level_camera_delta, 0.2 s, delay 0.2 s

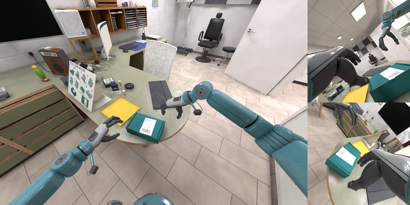R 97 451 365, -2 100 1, -93 -3 37, 67, tips 15 6 124, 21 88 126, 5 88 125. L -179 459 284, 52 60 61, -23 79 -58, 57, tips 15 -11 124, 22 -83 125, 4 -83 125. Base. Camera 1376, 0 70 72, 100 0 0

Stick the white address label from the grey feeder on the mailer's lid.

done
